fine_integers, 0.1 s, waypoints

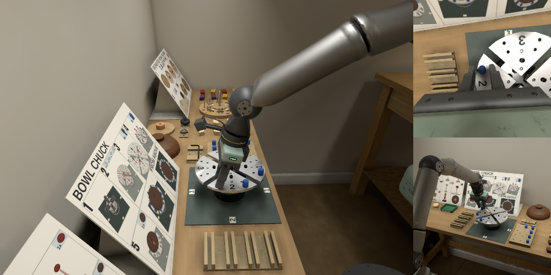R 690 0 117, 26 0 -97, 0 -100 0, 28. Base. Camera 715 540 556, 1 -87 -50, -100 0 -2
68977,33,11730,-31121,38,-4139,2770,0,0,0

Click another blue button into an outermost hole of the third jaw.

68962,-6967,15730,-31131,1739,-4153,2770,9,6,1
